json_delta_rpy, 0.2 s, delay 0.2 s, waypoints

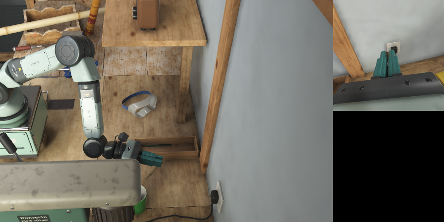R 582 -333 277, 96 -24 -13, -22 -97 13, 8. Camera 519 -1070 1247, 8 71 -70, 100 -7 4

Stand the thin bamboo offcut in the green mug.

{"arm": {"position": {"x": -2.5, "y": -5.1, "z": -2.9}, "rotation": {"roll": -0.1, "pitch": -0.2, "yaw": 0.0}, "grip": 0.00}}
